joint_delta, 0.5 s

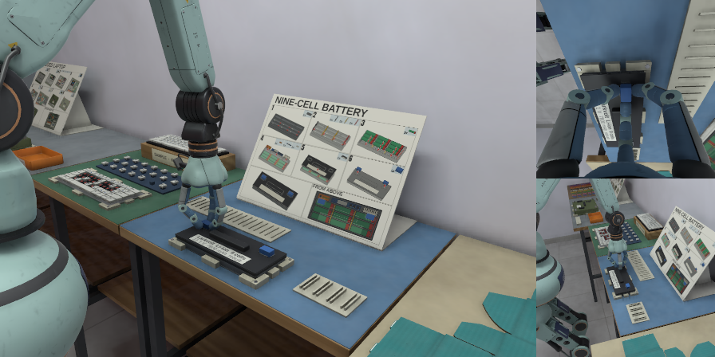R joints -1 29 128 -12 17 43, 352 -6 40, -2 -6 -100, 87 -50 1, 20, tips 0 -17 146, 16 9 145, -15 9 146. Torso joints 274. Base. Camera -168 -658 442, 69 63 -34, 68 -73 2

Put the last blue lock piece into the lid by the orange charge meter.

R500493501503505497509t500496500i505502501m497502500 B500500500
